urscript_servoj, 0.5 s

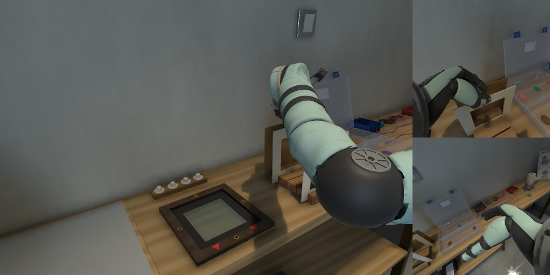R joints 113 80 -32 143 -119 105 -65, 375 -84 347, 23 78 -57, 88 -42 -22, 81, tips 13 -10 103, 18 89 104, 3 90 105. L joints -4 89 35 105 116 -62 64, 522 425 190, 23 -60 -77, -94 -35 0, 12, tips 13 -27 104, 18 -52 106, 3 -51 105. Torso joints 136. Base. Camera -120 747 413, 92 -11 -37, -13 -99 -5
servoj([1.9646, 1.3903, -0.5659, 2.4893, -2.0702, 1.8245, -1.1347]) # right
rq_move(0) # right
set_thumb([0.013, -0.010, 0.103]) # right
set_index([0.018, 0.089, 0.104]) # right
set_middle([0.003, 0.090, 0.105]) # right
servoj([-0.0646, 1.5561, 0.6073, 1.8283, 2.0254, -1.0792, 1.1114]) # left
rq_move(218) # left
set_thumb([0.013, -0.027, 0.104]) # left
set_index([0.018, -0.052, 0.106]) # left
set_middle([0.003, -0.051, 0.105]) # left
set_torso([0.136])
set_base([0.000, 0.000, 0.0000])

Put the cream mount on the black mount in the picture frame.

servoj([1.9640, 1.3899, -0.5668, 2.4887, -2.0709, 1.8240, -1.1350]) # right
servoj([-0.0538, 1.5498, 0.5109, 1.8625, 1.9365, -0.9778, 1.1204]) # left
set_base([0.000, 0.000, 0.0004])
